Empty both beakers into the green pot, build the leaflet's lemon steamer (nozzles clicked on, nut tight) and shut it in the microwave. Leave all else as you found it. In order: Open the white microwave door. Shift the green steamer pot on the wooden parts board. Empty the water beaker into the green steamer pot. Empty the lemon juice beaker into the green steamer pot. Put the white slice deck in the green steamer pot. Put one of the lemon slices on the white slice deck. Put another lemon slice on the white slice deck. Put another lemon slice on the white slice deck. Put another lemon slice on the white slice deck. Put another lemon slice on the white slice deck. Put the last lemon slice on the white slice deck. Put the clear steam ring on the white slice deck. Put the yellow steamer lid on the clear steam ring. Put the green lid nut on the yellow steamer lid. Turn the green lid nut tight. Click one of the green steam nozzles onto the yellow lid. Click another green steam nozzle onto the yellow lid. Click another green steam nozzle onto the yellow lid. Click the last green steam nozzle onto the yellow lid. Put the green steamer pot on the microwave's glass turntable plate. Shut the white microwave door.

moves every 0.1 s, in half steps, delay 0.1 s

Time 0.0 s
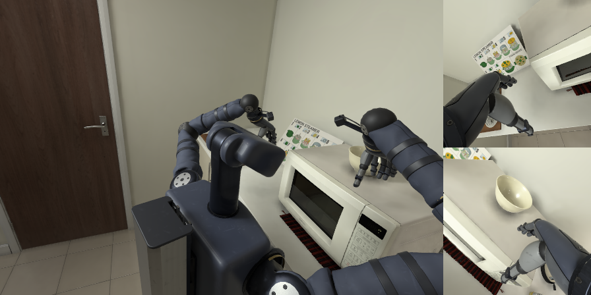C525 R619593399500600500582500557096t515488623i521606624m504606625r487607622l472604602e615577312 L557607483500600500418500443096t515512623i521394624m504394625r487393622l472396602e472601492

hold
R500496500 L500496500
R500488500e500488500 L500488500e500488500
R500476500e500476500 L500478500e500476500
R499466498e502466499 L499468498e500466500
R499458498e500460500 L499458498e500460500
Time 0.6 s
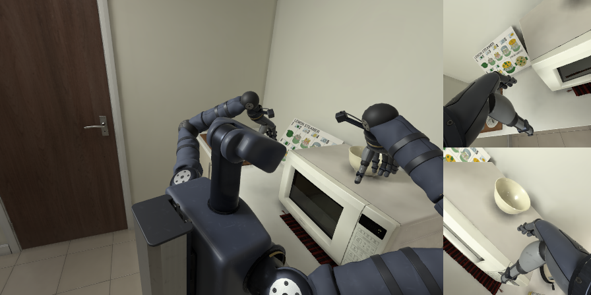C525 R619589399500600500582500557096t515488623i521606624m504606625r487607622l472604602e615574312 L557604483500600500418500443096t515512623i521394624m504394625r487393622l472396602e472598492

R500450500e498454501 L500448500e504454498
R500448500e497454504 L500448500e504454500
R500454500e498456501 L500454500e502456499
R500460500e500460500 L500458500e500458500
R500460500e500460500 L500458500e500460500
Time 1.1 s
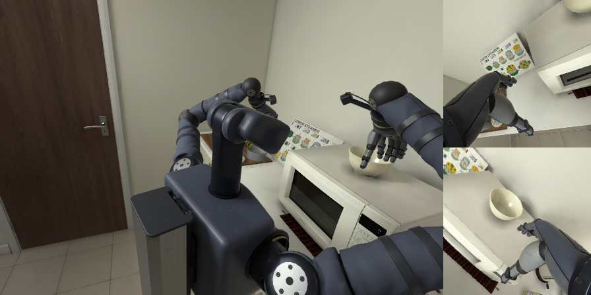C525 R619576399500600500582500557096t515488623i521606624m504606625r487607622l472604602e615562313 L557591483500600500418500443096t515512623i521394624m504394625r487393622l472396602e472586492

R500460500e500460500 L500460500e500460500
R499460498e500460500 L500460500e500460500
R499462498e502460499 L499462498e498460501
R500456500e500458500 L499456498e500458500
R500458500e500458500 L500458500e500460500
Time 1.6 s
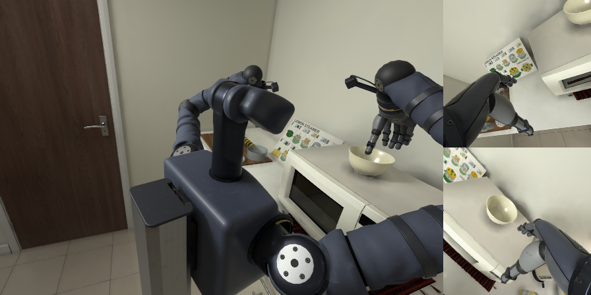C525 R619564399500600500582500557096t515488623i521606624m504606625r487607622l472604602e615549313 L557578483500600500418500443096t515512623i521394624m504394625r487393622l472396602e472573492

R500460500e500460500 L500460500e500460500
R500462500e500460500 L500462500e498460501
R500458500e500458500 L500458500e500458500
R500458500e500458500 L500458500e500458500
R499460498e500460500 L500460500e498460501
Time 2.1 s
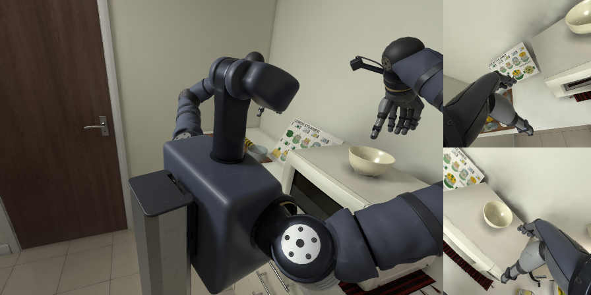C525 R619554399500600500582500557096t515488623i521606624m504606625r487607622l472604602e615540313 L557568483500600500418500443096t515512623i521394624m504394625r487393622l472396602e472564492

R499460498e500460500 L500462500e498460501
R500462500e502460499 L500462500e498460501
R500468500e504462498 L499466498e496462500
R500478500e503470496 L499476498e496472500
R500488500 L500490500e498488501
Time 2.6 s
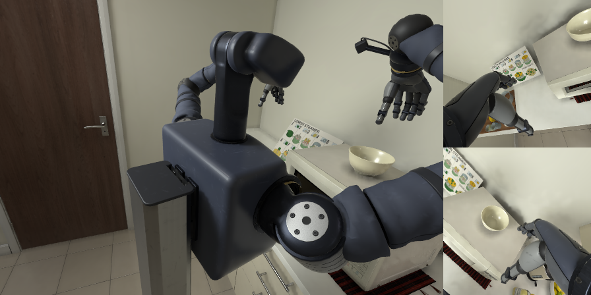C525 R619544399500600500582500557096t515488623i521606624m504606625r487607622l472604602e615528312 L557558483500600500418500443096t515512623i521394624m504394625r487393622l472396602e472552492

hold
hold
hold
hold
hold
B498500501
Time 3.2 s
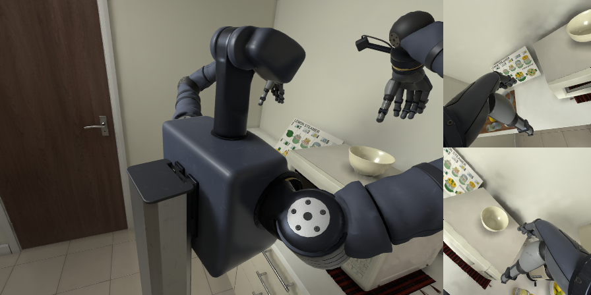C525 R619543399500600500582500557096t515488623i521606624m504606625r487607622l472604602e615527312 L557558483500600500418500443096t515512623i521394624m504394625r487393622l472396602e472551492

B493500504
B487500508
B481500513
B474500517
B468499520
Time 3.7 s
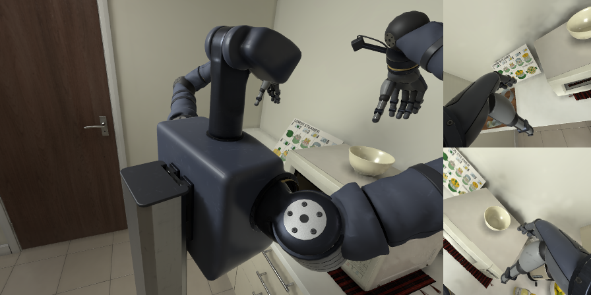C525 R615544399500600500581500558096t515488623i521606624m504606625r487607622l472604602e612527312 L551558482500600500419500442096t515512623i521394624m504394625r487393622l472396602e465551489

L494496497 B463499524
L495498498 B457499526
B452499528
B448499532
R495498496 B444498535
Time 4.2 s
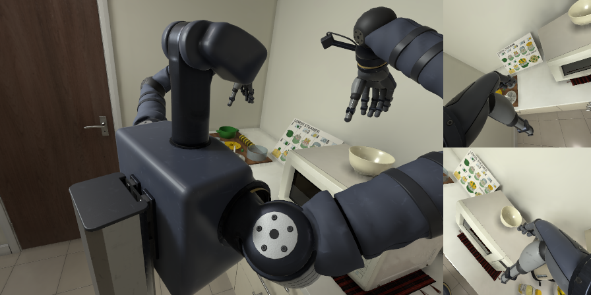C525 R593544396500600500576500566096t515488623i521606624m504606625r487607622l472604602e599527309 L522558473500600500424500434096t515512623i521394624m504394625r487393622l472396602e436551472

R496498497 B439498538
L496498497 B436498539
B433497541
B431497543
B429497542
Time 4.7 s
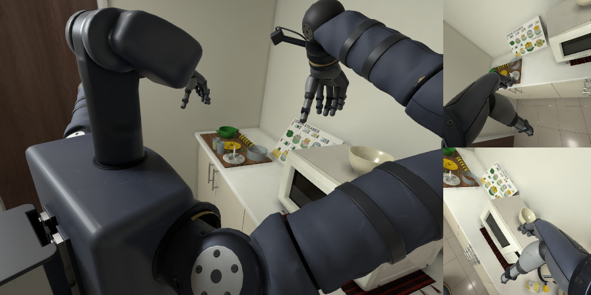C525 R556543388500600500564500577096t515488623i521606624m504606625r487607622l472604602e574527302 L473558452500600500436500423096t515512623i521394624m504394625r487393622l472396602e384551433

B427497543
B426497545
B427497544
B427497544
B428497544
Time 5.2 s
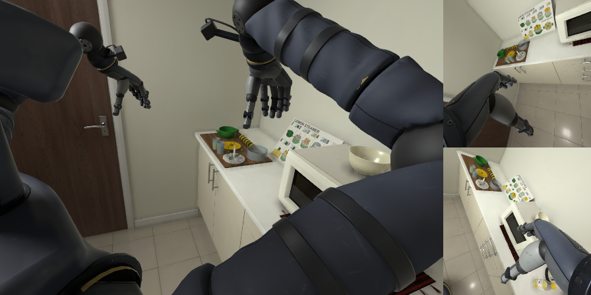C525 R523543373500600500552500586096t515488623i521606624m504606625r487607622l472604602e556527292 L432558424500600500448500414096t515512623i521394624m504394625r487393622l472396602e350551397

B429497543
B431497542
B434497540
B437497538
B440498535
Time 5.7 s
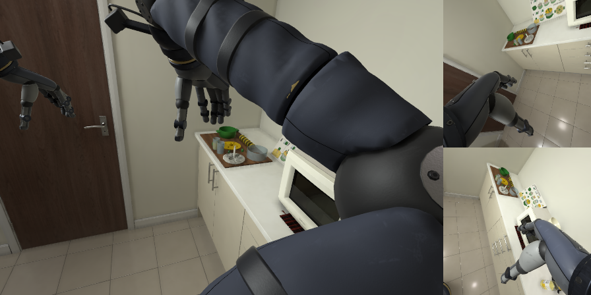C525 R491543352500600500537500593096t515488623i521606624m504606625r487607622l472604602e536527278 L392558387500600500463500407096t515512623i521394624m504394625r487393622l472396602e316551348

B444498533
B449498531
B453498529
B458499524
B464499521
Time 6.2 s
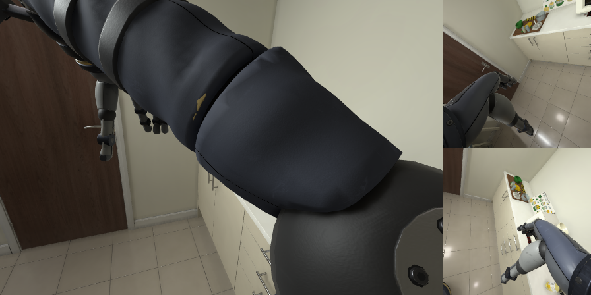C525 R468543333500600500525500597096t515488623i521606624m504606625r487607622l472604602e522527265 L366558355500600500475500403096t515512623i521394624m504394625r487393622l472396602e296551306

B470499518
R505502504 L506500506 B476499515
B482499510
L503502505 B488499507
B494499504
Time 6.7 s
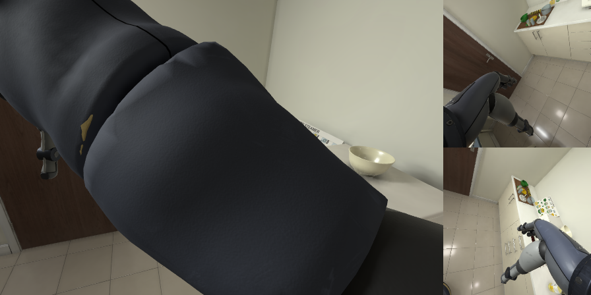C525 R458543321500600500518500598096t515488623i521606624m504606625r487607622l472604602e516527257 L354558337500600500482500402096t515512623i521394624m504394625r487393622l472396602e287551284

B500499502
B506499503
B512499505
B517500507
B522500509
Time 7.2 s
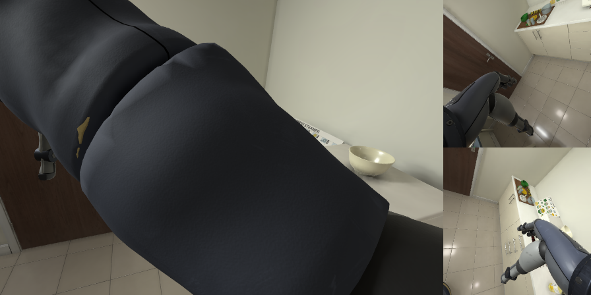C525 R458543322500600500518500598096t515488623i521606624m504606625r487607622l472604602e516527258 L354558338500600500482500402096t515512623i521394624m504394625r487393622l472396602e288551285

B527500510
B533500511
B537500512
B542500513
B546501514
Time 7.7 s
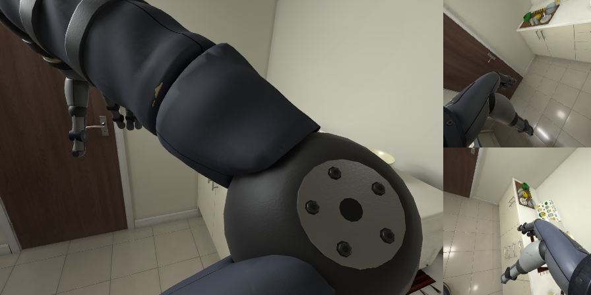C525 R458543339500600500516500599096t515488623i521606624m504606625r487607622l472604602e518527276 L354558352500600500484500401096t515512623i521394624m504394625r487393622l472396602e289551298

B550501515
B554501514
B558501513
B561501514
B564502515
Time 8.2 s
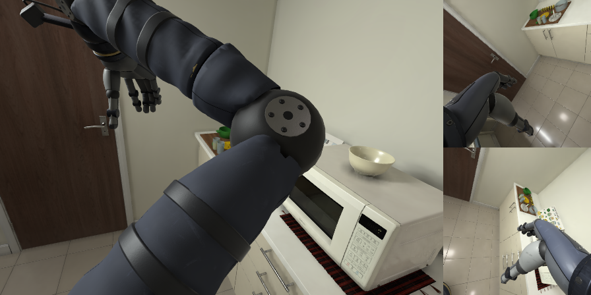C525 R457543372500600500512500599096t515488623i521606624m504606625r487607622l472604602e520527316 L353558381500600500488500401096t515512623i521394624m504394625r487393622l472396602e290551326

B566502515
B568502513
B570502512
B572502513
B572502512
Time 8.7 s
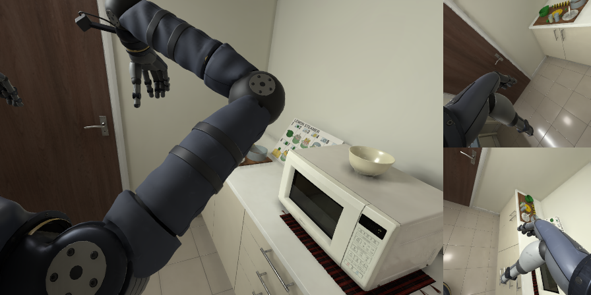C525 R454543407500600500507500600096t515488623i521606624m504606625r487607622l472604602e520527351 L350558411500600500493500400096t515512623i521394624m504394625r487393622l472396602e290551350

B573501512
B573501512
B572501513
B571502514
B571501513
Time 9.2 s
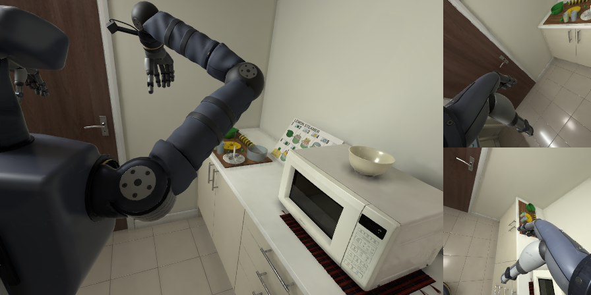C525 R450543449500600500502500600096t515488623i521606624m504606625r487607622l472604602e518527395 L345558447500600500498500400096t515512623i521394624m504394625r487393622l472396602e288551383

B570501511
B567501511
B565501513
B562501511
B559501511
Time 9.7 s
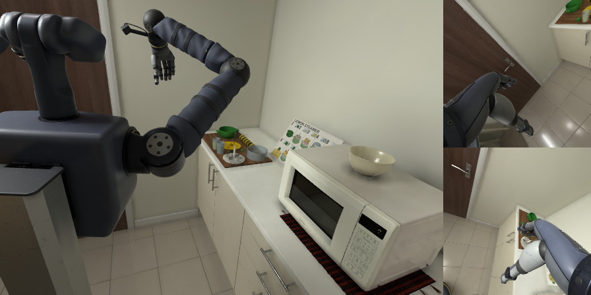C525 R444543488500600500497500600096t515488623i521606624m504606625r487607622l472604602e514527438 L339558481500600500503500400096t515512623i521394624m504394625r487393622l472396602e285551414

B556501510
B552501509
B548501508
B544501507
B540501506
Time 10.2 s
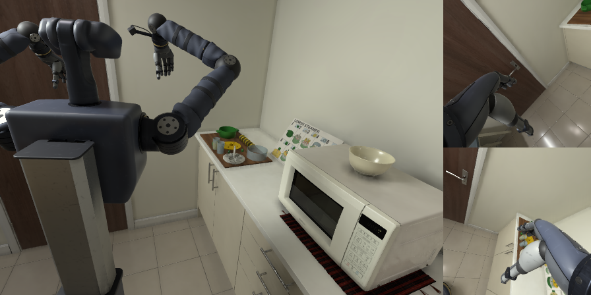C525 R437543519500600500493500600096t515488623i521606624m504606625r487607622l472604602e510527471 L333558508500600500508500400096t515512623i521394624m504394625r487393622l472396602e282551438

B535501505
B529500504
B524500503
B520500504
B515500504
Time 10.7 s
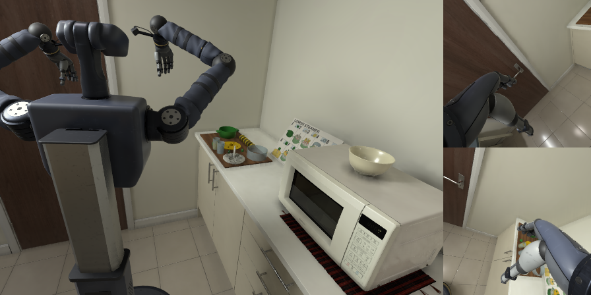C525 R433543537500600500491500600096t515488623i521606624m504606625r487607622l472604602e507527491 L329558524500600500509500400096t515512623i521394624m504394625r487393622l472396602e279551453

B509500503
hold
hold
hold
B500500499
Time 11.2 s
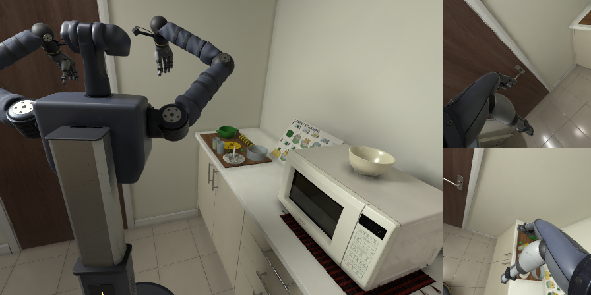C525 R432543542500600500490500599096t515488623i521606624m504606625r487607622l472604602e506527496 L328558528500600500510500401096t515512623i521394624m504394625r487393622l472396602e279551457

B500500495
B499500490
B498500485
B498500480
B497500475
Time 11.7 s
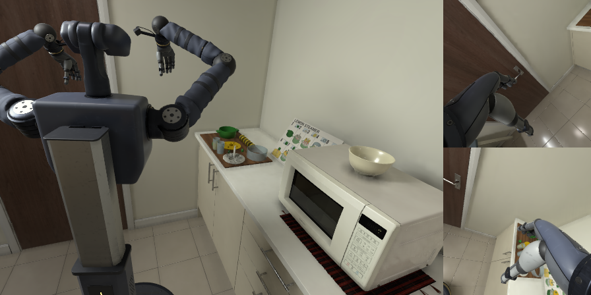C525 R435543541500600500493500600096t515488623i521606624m504606625r487607622l472604602e508527493 L331558530500600500507500400096t515512623i521394624m504394625r487393622l472396602e280551460

L504498498 B497500470
R502500499 L503500501 B496500465
B496500460
R503500501 B495500456
B495500452
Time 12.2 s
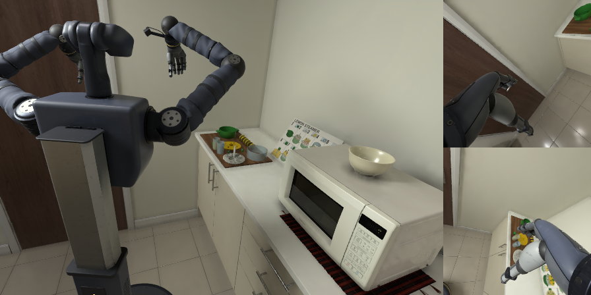C525 R450543535500600500505500600096t515488623i521606624m504606625r487607622l472604602e516527479 L345558536500600500495500400096t515512623i521394624m504394625r487393622l472396602e286551474

B494500448
B494500443
B493500439
R502500499 L503500501 B493500436
B493500433
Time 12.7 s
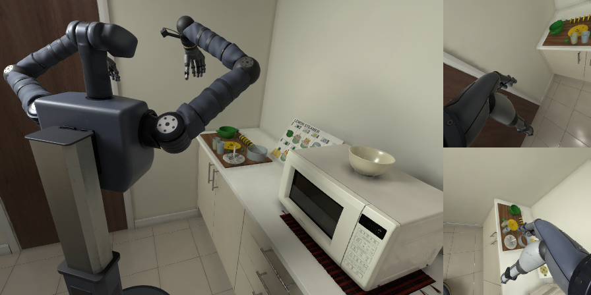C525 R473543521500600500525500597096t515488623i521606624m504606625r487607622l472604602e527527453 L371558544500600500475500403096t515512623i521394624m504394625r487393622l472396602e300551495

B492501429
B492501426
B492501424
B491501423
B491501420
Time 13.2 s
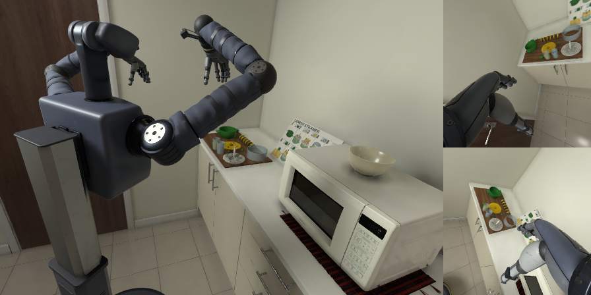C525 R499543496500600500550500587096t515488623i521606624m504606625r487607622l472604602e532527416 L407558546500600500450500413096t515512623i521394624m504394625r487393622l472396602e325551518

B491501418
B491501416
B491501416
B491501415
B490501414
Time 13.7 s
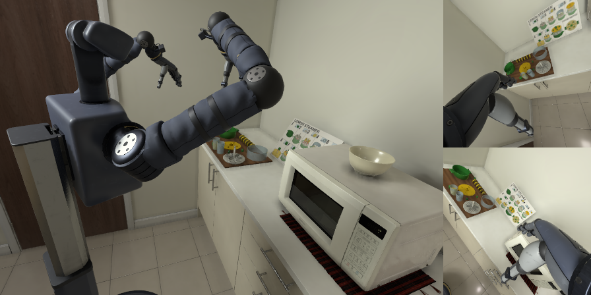C525 R519543460500600500574500567096t515488623i521606624m504606625r487607622l472604602e526527374 L446558536500600500426500433096t515512623i521394624m504394625r487393622l472396602e360551534

B490501413
B491501414
B491501414
B491501415
B491501416
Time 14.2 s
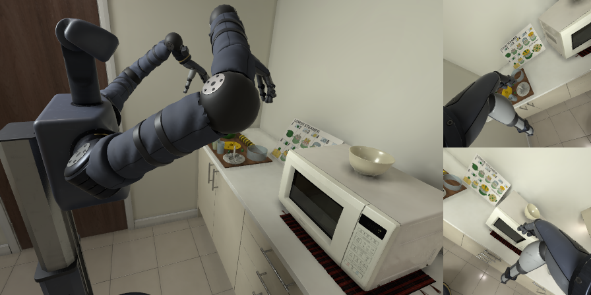C525 R527543418500600500592500540096t515488623i521606624m504606625r487607622l472604602e506527334 L482558513500600500408500460096t515512623i521394624m504394625r487393622l472396602e400551539

B491501417
B491501418
L497498499 B491501420
B491501423
B492501425
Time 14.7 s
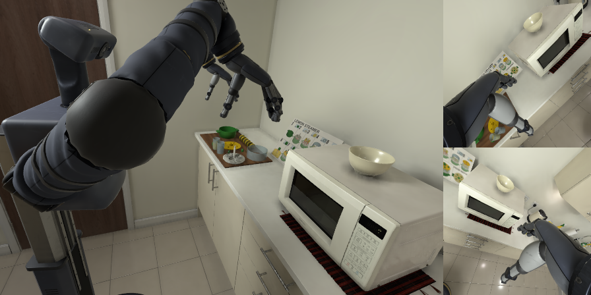C525 R520543373500600500600500506096t515488623i521606624m504606625r487607622l472604602e468527299 L510558478500600500400500494096t515512623i521394624m504394625r487393622l472396602e445551528

B493501428
B493501431
B493501434
B493501437
B493501441
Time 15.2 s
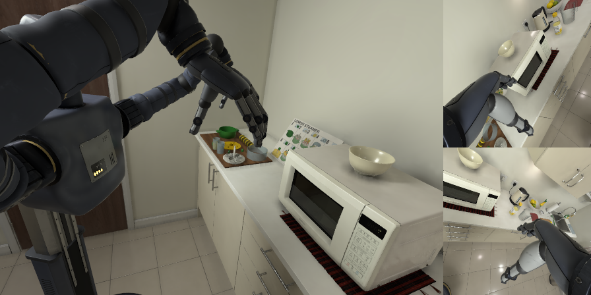C525 R506543345500600500598500482096t515488623i521606624m504606625r487607622l472604602e442527286 L522558448500600500402500518096t515512623i521394624m504394625r487393622l472396602e468551515

B494501445
L499500503 B495501449
B495501453
B495501457
B496501462
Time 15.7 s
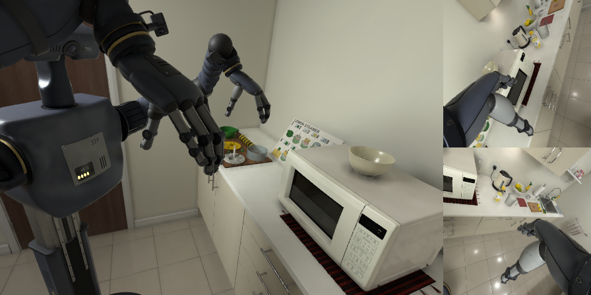C525 R489543324500600500593500462096t515488623i521606624m504606625r487607622l472604602e415527280 L526558422500600500407500538096t515512623i521394624m504394625r487393622l472396602e487551499

R499500503 B497501467
L499500503 B497501472
B498501476
B499501481
B499501486
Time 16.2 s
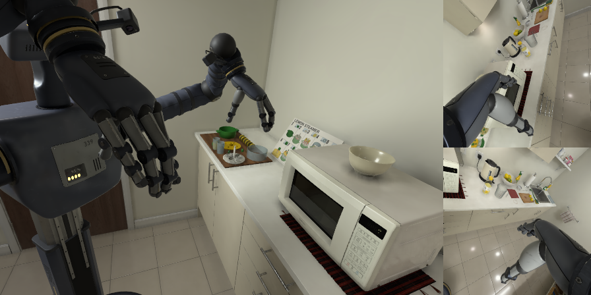C525 R478543313500600500588500452096t515488623i521606624m504606625r487607622l472604602e398527278 L525558407500600500412500548096t515512623i521394624m504394625r487393622l472396602e496551487

R503500501 L501500502 B499501491
hold
hold
hold
L500500500
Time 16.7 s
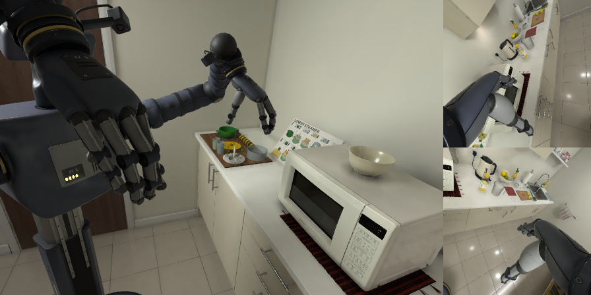C525 R475543311500600500586500449096t515488623i521606624m504606625r487607622l472604602e395527278 L525558403500600500414500551096t515512623i521394624m504394625r487393622l472396602e498551484

hold
hold
hold
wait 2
Lm500501500 B500500500
Li498500500m500515500r500508501l500501501
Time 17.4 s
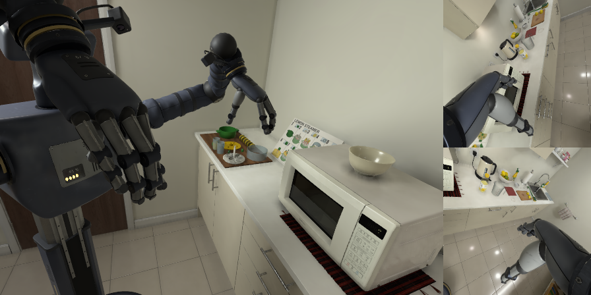C525 R475543311500600500586500449096t515488623i521606624m504606625r487607622l472604602e395527278 L525558403500600500414500551096t515512623i521394624m504394625r487393622l472396602e498551484

Li496500500m500547485r500538496l502520507
Li495500500m501555465r502563471l505552498
Lm502543453r502554450l507563471
Li498500500m502518464r503528451l505542452
Lr501505472
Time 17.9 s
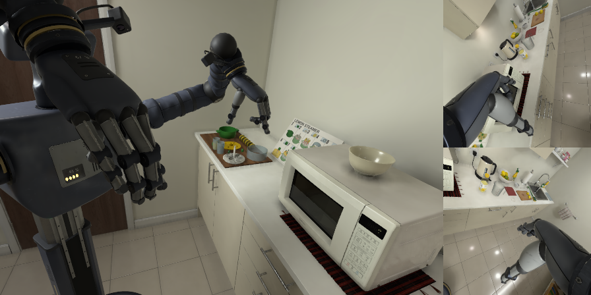C525 R475543311500600500586500449096t515488623i521606624m504606625r487607622l472604602e395527278 L525558403500600500414500551074t515512623i516395624m505451593r489455595l477447600e498551484

Lm501501494l501500484
Lr500500497l501500498
Ll500500498
L502502495498500501500r500500499
L505506488496502502500l500499497
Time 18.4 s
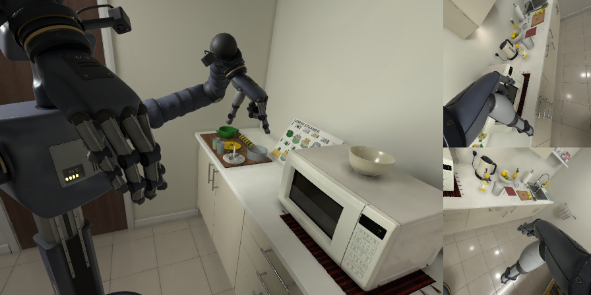C525 R475543311500600500586500449096t515488623i521606624m504606625r487607622l472604602e395527278 L526558403500600500414500551072t515512623i516395624m507456574r490460566l479461561e498551484

L508508480494502501500
L513512473490502503500
L515516465487504505500
L519522458484506504500e513520486
L519526451482506505500e517528484
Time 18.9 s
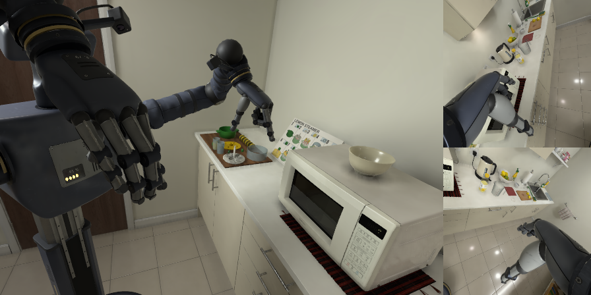C525 R475543311500600500586500449096t515488623i521606624m504606625r487607622l472604602e395527278 L528561395497600491415502553072t515512623i516395624m507456574r490460566l479461559e499553483

L523530445479504507500e517530484
L524532439474504507500e515532485
L525536437472504508500e515538485
L524540435471504509500e516546483
L526544434468502512500e514550484
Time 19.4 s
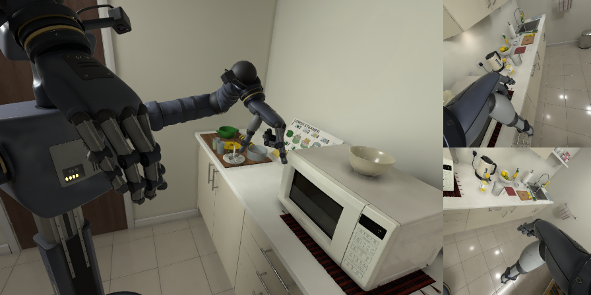C525 R475543311500600500586500449096t515488623i521606624m504606625r487607622l472604602e395527278 L535571377488594468418508556072t515512623i516394624m507456574r490460566l479461559e505564477

Re500502500 L528550433466500513500e511552483
Re500502500 L530552437464500513500e508558485
L529556439462498514500e507564483
L530560446460496514500e501570488
L529564453460494514500e495574491
